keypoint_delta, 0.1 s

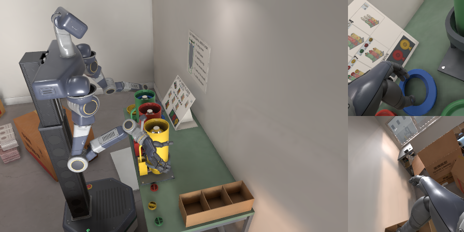R 1 749 774, 95 31 -6, -8 5 -100, 96, tips 16 -26 115, 21 120 115, 4 120 116, -12 120 113, -28 116 94. L -121 1102 1613, 0 100 0, -98 0 22, 44, tips 15 -17 125, 24 -76 125, 6 -77 125, -10 -40 66, -22 -39 59. Base. Camera 1779, 1 57 82, 100 -2 0

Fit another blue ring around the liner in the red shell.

Rt500500500i500500500m500500500l500501499 L500499499504501500495501502t500500500i500500500m500500500r500500500l500500500 B500500500
